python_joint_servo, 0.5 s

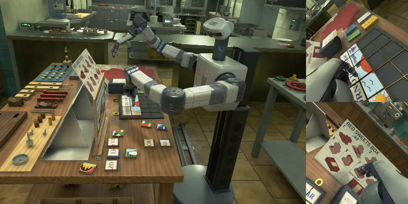R joints 97 62 -59 104 -102 97 -142, 534 -324 279, 0 0 -100, 100 0 0, 96, tips 15 -12 123, 21 106 124, 4 106 125, -13 107 122, -28 104 102. L joints 89 17 -86 87 104 -64 -29, 503 -81 68, 2 6 -100, 12 99 7, 41, tips 15 -9 124, 15 -85 126, 7 -44 74, -10 -40 66, -22 -39 59. Torso joints 601. Base. Camera 718 1161 667, -24 -87 -43, -97 23 6
right.servo_j([1.702, 1.082, -1.029, 1.816, -1.779, 1.701, -2.486])
right.gripper.move(0.096)
right.move_thumb(0.015, -0.012, 0.123)
right.move_index(0.021, 0.106, 0.124)
right.move_middle(0.004, 0.106, 0.125)
right.move_ring(-0.013, 0.107, 0.122)
right.move_little(-0.028, 0.104, 0.102)
left.servo_j([1.555, 0.288, -1.497, 1.520, 1.815, -1.118, -0.512])
left.gripper.move(0.041)
left.move_thumb(0.015, -0.009, 0.124)
left.move_index(0.015, -0.085, 0.126)
left.move_middle(0.007, -0.044, 0.074)
left.move_ring(-0.010, -0.040, 0.066)
left.move_little(-0.022, -0.039, 0.059)
torso.move(0.601)
base.move(0.000, 0.000, 0.000)

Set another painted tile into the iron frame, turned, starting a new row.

right.servo_j([1.701, 1.082, -1.029, 1.817, -1.780, 1.700, -2.485])
left.servo_j([1.508, 0.581, -1.436, 1.583, 1.922, -1.218, -0.761])
left.move_little(-0.021, -0.039, 0.058)
torso.move(0.602)
